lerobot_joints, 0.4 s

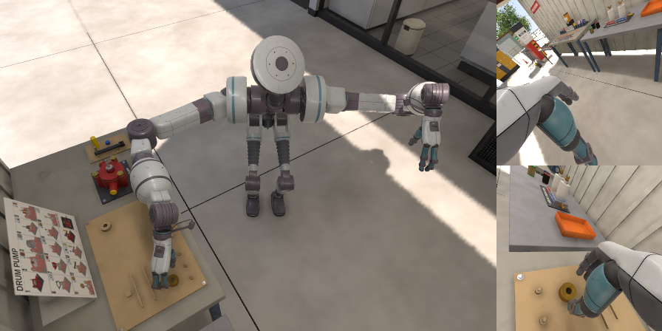R joints -46 121 85 85 67 -61 46, 917 -447 65, 4 -1 -100, 97 -22 4, 58, tips 21 19 153, 30 97 155, 6 97 155. L joints 7 78 72 118 88 -97 17, 508 569 259, 0 0 -100, -100 0 0, 119, tips 21 14 152, 30 -130 154, 6 -130 154. Torso joints 273. Base. Camera 1401 -153 1230, -66 1 -75, 2 100 0
{"right_j1.pos": -46.5, "right_j2.pos": 121.4, "right_j3.pos": 84.8, "right_j4.pos": 84.6, "right_j5.pos": 66.9, "right_j6.pos": -61.5, "right_j7.pos": 45.6, "right_grip.pos": 48, "right_thumb_x.pos": 21.5, "right_thumb_y.pos": 19.0, "right_thumb_z.pos": 153.4, "right_index_x.pos": 29.8, "right_index_y.pos": 97.0, "right_index_z.pos": 154.7, "right_middle_x.pos": 5.8, "right_middle_y.pos": 97.0, "right_middle_z.pos": 154.6, "left_j1.pos": 7.4, "left_j2.pos": 78.5, "left_j3.pos": 71.8, "left_j4.pos": 118.4, "left_j5.pos": 88.4, "left_j6.pos": -96.8, "left_j7.pos": 17.5, "left_grip.pos": 100, "left_thumb_x.pos": 21.4, "left_thumb_y.pos": 13.5, "left_thumb_z.pos": 151.9, "left_index_x.pos": 29.9, "left_index_y.pos": -129.6, "left_index_z.pos": 153.6, "left_middle_x.pos": 5.8, "left_middle_y.pos": -130.1, "left_middle_z.pos": 154.5, "t1.pos": 272.6, "forward.pos": 0.0, "left.pos": 0.0, "turn_left.pos": 0.0}

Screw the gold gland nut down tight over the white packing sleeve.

{"right_j1.pos": -46.9, "right_j2.pos": 121.6, "right_j3.pos": 84.4, "right_j4.pos": 84.9, "right_j5.pos": 66.2, "right_j6.pos": -60.7, "right_j7.pos": 46.5, "right_grip.pos": 48, "right_thumb_x.pos": 21.5, "right_thumb_y.pos": 18.4, "right_thumb_z.pos": 153.6, "right_index_x.pos": 29.5, "right_index_y.pos": 96.7, "right_index_z.pos": 154.9, "right_middle_x.pos": 5.7, "right_middle_y.pos": 96.9, "right_middle_z.pos": 154.7, "left_j1.pos": 7.4, "left_j2.pos": 78.4, "left_j3.pos": 71.7, "left_j4.pos": 118.4, "left_j5.pos": 88.3, "left_j6.pos": -96.7, "left_j7.pos": 17.5, "left_grip.pos": 100, "left_thumb_x.pos": 21.4, "left_thumb_y.pos": 13.5, "left_thumb_z.pos": 151.9, "left_index_x.pos": 29.9, "left_index_y.pos": -129.6, "left_index_z.pos": 153.6, "left_middle_x.pos": 5.8, "left_middle_y.pos": -130.1, "left_middle_z.pos": 154.5, "t1.pos": 273.2, "forward.pos": -0.1, "left.pos": 0.0, "turn_left.pos": 0.0}
